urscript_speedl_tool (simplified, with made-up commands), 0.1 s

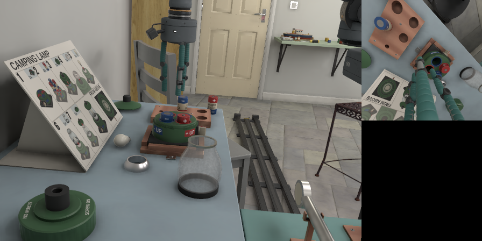R 0 260 1001, 0 100 0, 98 0 -21, 49. Camera 406, 2 34 94, 100 -7 0

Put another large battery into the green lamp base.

speedl(in_tool([0.228, 0.007, 0.037, 0.01, -0.01, -0.43]), a=5)
rq_move(158)
